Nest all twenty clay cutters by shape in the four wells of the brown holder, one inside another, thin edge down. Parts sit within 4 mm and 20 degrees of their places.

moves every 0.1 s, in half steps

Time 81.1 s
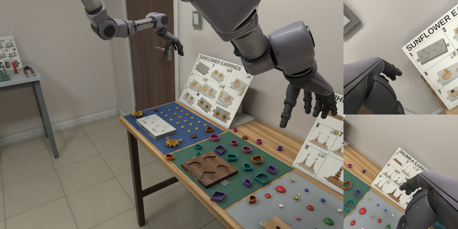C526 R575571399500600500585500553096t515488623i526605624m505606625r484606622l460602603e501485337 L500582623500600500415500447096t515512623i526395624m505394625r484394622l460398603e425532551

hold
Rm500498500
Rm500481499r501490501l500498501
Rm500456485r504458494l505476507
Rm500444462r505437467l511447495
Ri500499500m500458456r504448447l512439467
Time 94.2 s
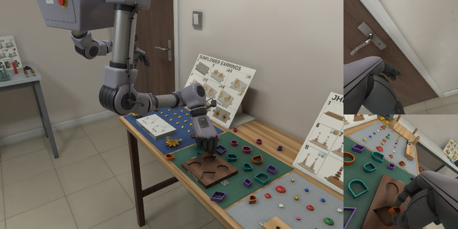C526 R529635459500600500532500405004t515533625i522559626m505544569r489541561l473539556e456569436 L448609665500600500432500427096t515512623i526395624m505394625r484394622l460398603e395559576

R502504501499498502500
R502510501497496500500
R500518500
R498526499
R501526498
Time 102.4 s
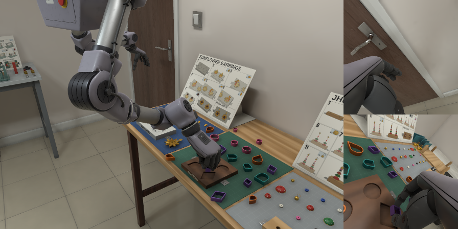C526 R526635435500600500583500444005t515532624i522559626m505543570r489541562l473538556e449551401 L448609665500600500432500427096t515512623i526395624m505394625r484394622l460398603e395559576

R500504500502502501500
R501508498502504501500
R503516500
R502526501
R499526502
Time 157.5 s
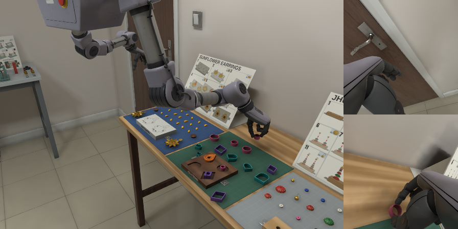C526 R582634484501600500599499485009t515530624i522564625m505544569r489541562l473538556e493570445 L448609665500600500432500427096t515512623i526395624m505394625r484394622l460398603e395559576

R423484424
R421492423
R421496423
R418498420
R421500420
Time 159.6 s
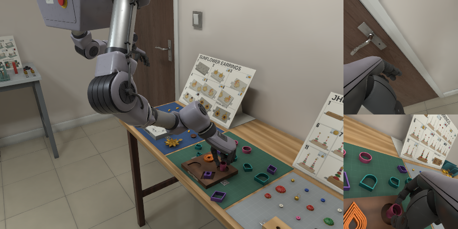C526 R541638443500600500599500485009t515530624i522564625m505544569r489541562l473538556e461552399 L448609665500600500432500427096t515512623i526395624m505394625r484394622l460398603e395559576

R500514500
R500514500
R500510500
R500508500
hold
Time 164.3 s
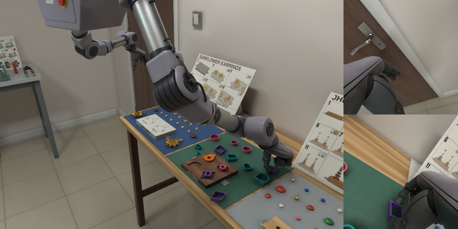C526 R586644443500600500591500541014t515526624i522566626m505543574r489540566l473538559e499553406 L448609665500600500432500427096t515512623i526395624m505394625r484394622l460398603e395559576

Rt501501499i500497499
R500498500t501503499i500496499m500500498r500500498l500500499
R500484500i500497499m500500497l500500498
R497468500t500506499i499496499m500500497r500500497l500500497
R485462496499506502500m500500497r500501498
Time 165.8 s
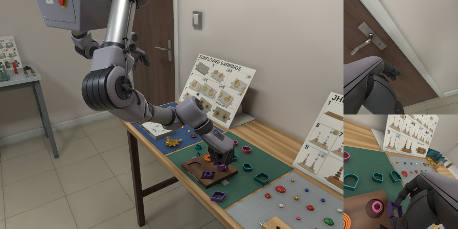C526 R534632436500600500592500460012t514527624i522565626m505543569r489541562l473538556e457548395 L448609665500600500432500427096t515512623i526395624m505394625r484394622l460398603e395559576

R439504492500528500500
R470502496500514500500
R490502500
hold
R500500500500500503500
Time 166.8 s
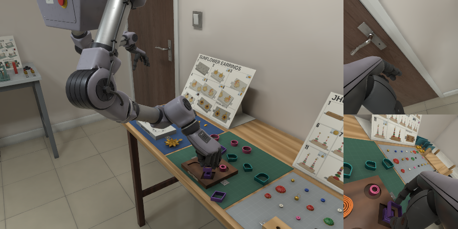C526 R526634434499600499585500448013t515526625i522565626m505543569r489541562l473539555e449549399 L448609665500600500432500427096t515512623i526395624m505394625r484394622l460398603e395559576

R500520500
R499518502
R498516499t500505499
R500514500
R500514500
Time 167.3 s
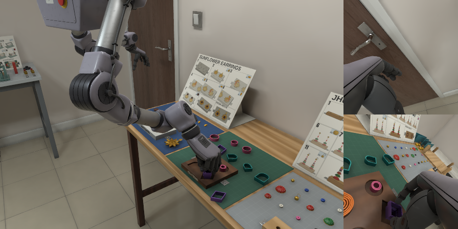C526 R526638434499600498584500446012t515527625i522565626m505543569r489541562l473539555e449552403 L448609665500600500432500427096t515512623i526395624m505394625r484394622l460398603e395559576

R502512501500498500500
R502512501
R502510501500498500500
hold
hold
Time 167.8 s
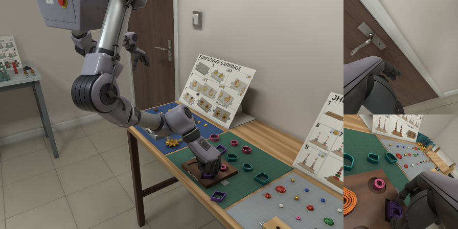C526 R526641435499600498585499447012t514527625i522565626m505543569r489541562l473539555e450553404 L448609665500600500432500427096t515512623i526395624m505394625r484394622l460398603e395559576

hold
Rt501502500i500498500
Rt500499500i500499500
Ri500501500
Rt500499500
Ri500502500
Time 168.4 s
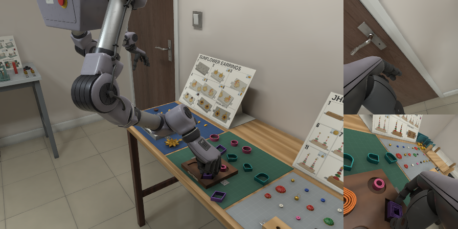C526 R526641435499600498585499447015t514525625i522566626m505543569r489541562l473539555e450553404 L448609665500600500432500427096t515512623i526395624m505394625r484394622l460398603e395559576

Rt500499500
Rt500495500i500504500
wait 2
Rt500499500
hold
Rt500501500
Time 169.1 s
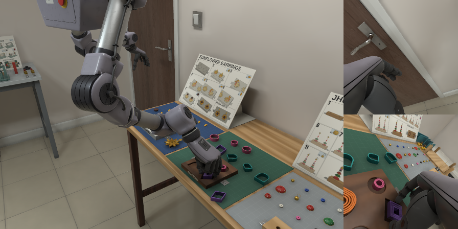C526 R526641435499600498585499447021t514520625i523570626m505543569r489541562l473539555e450553404 L448609665500600500432500427096t515512623i526395624m505394625r484394622l460398603e395559576

R500492500
R500480500
R502472494t500498500i500503500m500500502r500500502l500500502
R504470485500502500500i500504500m500500503r500499503l500499503
R506474464501508498500m500500504r500499503
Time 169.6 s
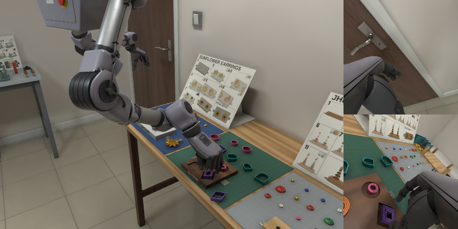C526 R527635432499600498584500445023t514520625i523573626m505543572r489540564l473538558e450550400 L448609665500600500432500427096t515512623i526395624m505394625r484394622l460398603e395559576

R510484441501514498500t501499500r500500502l500499502
R514498423503518500500r500500502
R517508419503520500500m500500501l500500501
R516514427501518498500
R510514446500514500500
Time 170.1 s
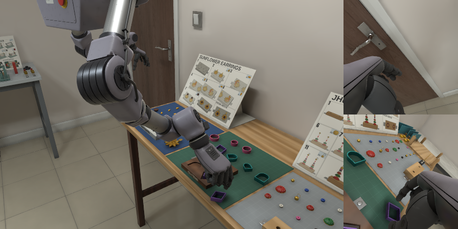C526 R530636413500600500574500433024t515519625i523574626m505543574r489540566l473538559e461540387 L448609665500600500432500427096t515512623i526395624m505394625r484394622l460398603e395559576

R504510470500508500500
hold
hold
hold
hold
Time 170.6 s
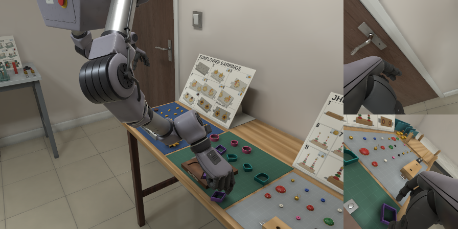C526 R531637411500600500573500431024t515519625i523574626m505543574r489540566l473538559e463539386 L448609665500600500432500427096t515512623i526395624m505394625r484394622l460398603e395559576

R500516500
R500530500
R499530502
R499524502
R500516500
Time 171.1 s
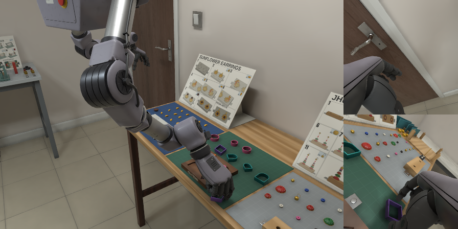C526 R531643411500600500573500431024t515519625i523574626m505543574r489540566l473538559e461543390 L448609665500600500432500427096t515512623i526395624m505394625r484394622l460398603e395559576

R501510498
hold
hold
Rt500503500i500497500
Rt500506500i500493500
hold
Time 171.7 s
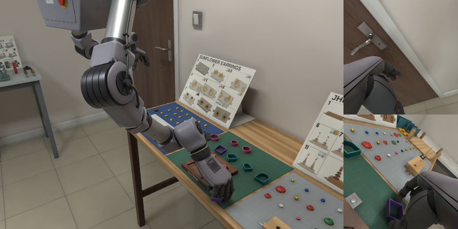C526 R531644411500600500573500431021t515522625i523571626m505543574r489540566l473538559e461544391 L448609665500600500432500427096t515512623i526395624m505394625r484394622l460398603e395559576

Rt500506500i500493500
Rt500502499i500497499
Rt500504499i499495499m500500498r500500498l500500499
R499498502m500500497r500500497l500500498
R499484502t501506499i500494499m500500497
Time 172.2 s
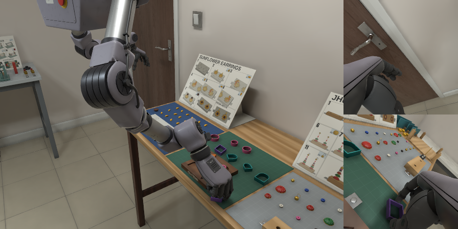C526 R531644411500600500573500431017t515524625i522568626m505543573r489540564l473538558e461544391 L448609665500600500432500427096t515512623i526395624m505394625r484394622l460398603e395559576

R499470502m500500497r500501498l500500498
R500462510500498500500
R497462523500494500500
R492468548500486500500
R485472568500480500500
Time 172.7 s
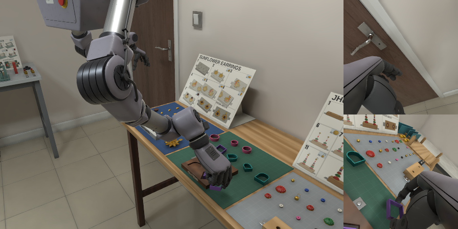C526 R530635414500600500575500434017t515524625i522568626m505543570r489541562l473538557e460540388 L448609665500600500432500427096t515512623i526395624m505394625r484394622l460398603e395559576

R483484581500478500500
R484494580500476500500
R488500565500480500500
R493502541502488501500
R498502519
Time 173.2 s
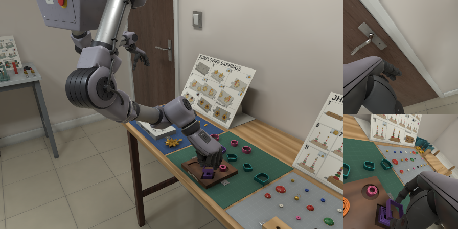C526 R526633433500600500586500449017t515524625i522568626m505543570r489541562l473538557e450548398 L448609665500600500432500427096t515512623i526395624m505394625r484394622l460398603e395559576

hold
hold
R498510499500502497500
R498520499501504496500
R500522500
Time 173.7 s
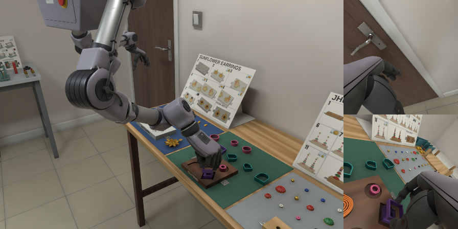C526 R526635434501600500586499449017t515524625i522568626m505543570r489541562l473538557e449549400 L448609665500600500432500427096t515512623i526395624m505394625r484394622l460398603e395559576

R500518500
R500516500
R500514500
R500514500
R500514500
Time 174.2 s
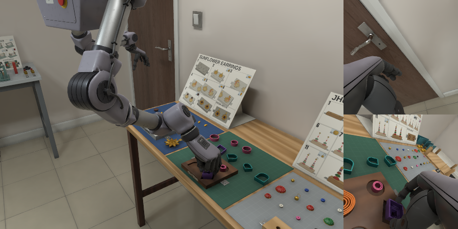C526 R526639434502600501586499449017t515524625i522568626m505543570r489541562l473538557e449551402 L448609665500600500432500427096t515512623i526395624m505394625r484394622l460398603e395559576

R500512500
R500508500500498497500
R500504500
R500502500500500500500
R500500500
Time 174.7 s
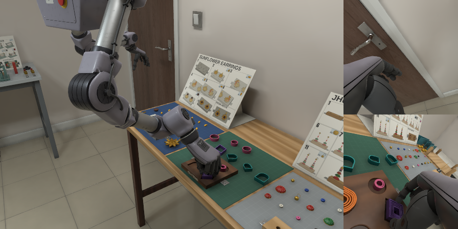C526 R526641435503600500586498449016t515524624i522568626m505543570r489541562l473538557e449551403 L448609665500600500432500427096t515512623i526395624m505394625r484394622l460398603e395559576

hold
hold
Rt501502500i500497500
Rt499500500i500499500
Rt500499500i500501500
hold
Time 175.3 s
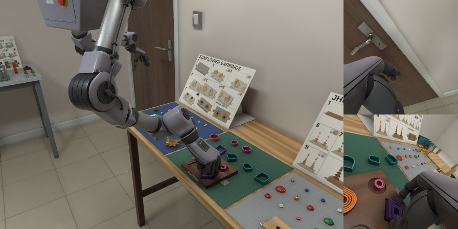C526 R526641435502600500586498449018t515523625i522568627m505543570r489541562l473538557e449551403 L448609665500600500432500427096t515512623i526395624m505394625r484394622l460398603e395559576

Rt500499500i500501500
Rt500498500i500501500
Rt500494500i500505500
Rm500500502r500500502l500500501
Rt500497500i500503499m500500503r500499503l500500502
